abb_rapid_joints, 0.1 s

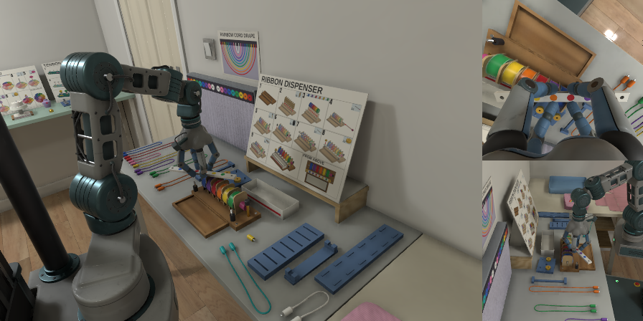R joints -80 47 6 114 0 59 -54, 365 347 113, 1 1 -100, 4 100 1, 31, tips 0 -25 157, 25 0 157, 0 25 157, -25 0 157. Torso joints 497. Base. Camera 157 -544 605, 33 82 -46, 91 -41 -9
MoveAbsJ [-80.2,46.9,5.8,114.1,-0.2,59.2,-54.2], vmax, fine, tool0;
g_MoveTo 30.7;
Set_thumb [0.0,-24.9,156.7];
Set_index [24.9,0.0,157.1];
Set_middle [0.0,24.7,157.0];
Set_ring [-24.7,0.0,156.9];
Set_torso [497.0];
Set_base [0.0,0.0,0.0];

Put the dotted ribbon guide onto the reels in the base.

MoveAbsJ [-82.0,53.4,-1.5,123.2,-0.1,58.0,-42.6], vmax, fine, tool0;
g_MoveTo 15.8;
Set_thumb [0.0,-21.6,155.6];
Set_index [18.5,0.0,154.8];
Set_middle [0.0,19.2,153.9];
Set_ring [-18.5,0.0,154.6];
Set_base [0.1,0.0,0.0];
